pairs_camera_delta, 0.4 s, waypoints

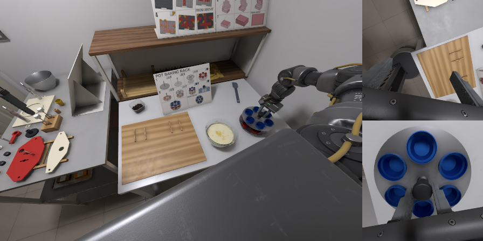R 524 -44 803, 1 58 81, -51 -70 50, 34. L -449 20 313, 0 58 81, 31 -77 55, 110. Base. Head -26 54. Camera 1508, 0 -58 -81

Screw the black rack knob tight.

R: position x=-4 y=+0 z=+0 rotation rx=+0.0 ry=+30.4 rz=+43.3 grip=-9 | L: position x=-1 y=+0 z=+0 rotation rx=+0.0 ry=+0.6 rz=+0.3 | base forward=+0 left=+0 turn_left=+0.0 | head pan=+0.1 tilt=-0.5
